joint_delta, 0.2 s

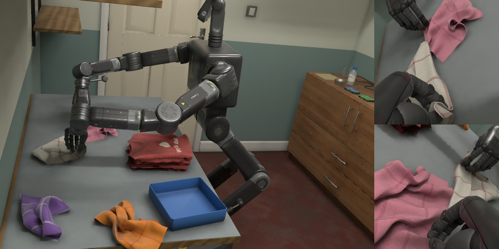R joints 75 16 -74 56 101 -68 -60, 568 -15 29, 0 1 -100, -1 100 1, 0, tips 15 47 120, 21 58 125, 4 63 128, -12 51 121, -27 53 110. L joints 68 34 -51 46 95 -85 -80, 587 284 27, -1 0 -100, -13 99 0, 0, tips 13 -52 122, 26 -60 126, 5 -67 126, -13 -56 122, -28 -57 109. Torso joints 274. Base. Camera 600 1678 784, -27 -88 -40, -96 23 13

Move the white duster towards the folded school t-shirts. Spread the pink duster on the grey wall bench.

R500504498505496502508500t505526485i498479490m501482492r500500500l500500500 L500502499499497501504501t507468479i493524489m500513495r500501500l500500500 B500500500
